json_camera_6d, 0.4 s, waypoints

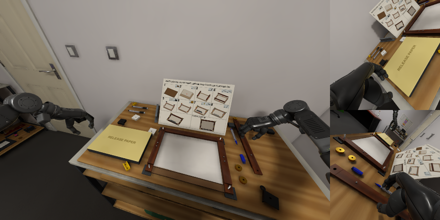R 451 144 596, -8 79 60, -97 -20 14, 44, tips 15 17 124, 23 76 125, 7 76 125, -10 40 66, -21 39 60. L -398 93 543, 0 81 59, -61 46 -64, 40, tips 15 -19 124, 24 -74 126, 7 -74 126, -10 -40 66, -21 -39 60. Base. Head 0 30. Camera 530, 0 -81 -59
{"right": {"position": [0.451, 0.144, 0.596], "rotation": [-0.231, 0.573, -0.786, -0.969, -0.204, 0.136], "gripper": 0.044, "thumb": [0.015, 0.017, 0.124], "index": [0.023, 0.076, 0.125], "middle": [0.007, 0.076, 0.125], "ring": [-0.010, 0.040, 0.066], "little": [-0.021, 0.039, 0.060]}, "left": {"position": [-0.398, 0.093, 0.543], "rotation": [0.791, 0.358, -0.496, -0.612, 0.465, -0.640], "gripper": 0.040, "thumb": [0.015, -0.019, 0.124], "index": [0.024, -0.074, 0.126], "middle": [0.007, -0.074, 0.126], "ring": [-0.010, -0.040, 0.066], "little": [-0.021, -0.039, 0.060]}, "base": [0.000, 0.000, 0.000], "head": [-0.002, 0.523]}

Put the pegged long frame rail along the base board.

{"right": {"position": [0.449, 0.171, 0.615], "rotation": [-0.232, 0.570, -0.788, -0.969, -0.210, 0.133], "gripper": 0.044, "thumb": [0.015, 0.017, 0.124], "index": [0.023, 0.076, 0.125], "middle": [0.007, 0.077, 0.125], "ring": [-0.010, 0.040, 0.066], "little": [-0.021, 0.039, 0.060]}, "left": {"position": [-0.398, 0.093, 0.543], "rotation": [0.791, 0.358, -0.496, -0.612, 0.465, -0.640], "gripper": 0.040, "thumb": [0.015, -0.019, 0.124], "index": [0.024, -0.074, 0.125], "middle": [0.007, -0.075, 0.126], "ring": [-0.010, -0.040, 0.066], "little": [-0.021, -0.039, 0.060]}, "base": [0.000, 0.000, 0.000], "head": [-0.003, 0.522]}
